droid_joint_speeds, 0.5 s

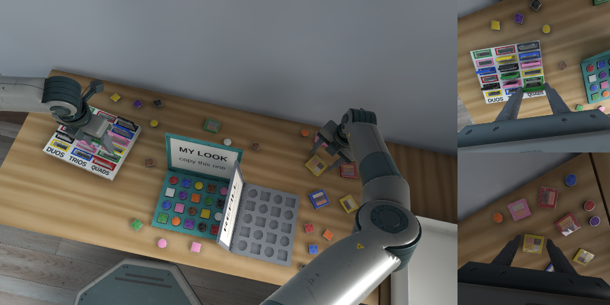R joints 84 52 -115 55 -75 64 39, 668 -587 40, 0 0 -100, -62 -78 0, 70. L joints 85 31 -99 106 82 -80 63, 563 112 122, -1 -1 -100, -24 -97 1, 57. Torso joints 710. Camera 251 -254 978, 38 -2 -93, 14 -99 7

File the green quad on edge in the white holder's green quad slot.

[-0.09, -0.03, 0.01, -0.05, 0.01, -0.06, -0.02, 0.45, -0.13, -0.02, -0.05, -0.08, -0.13, 0.09, -0.02, 0.60, 0.000]
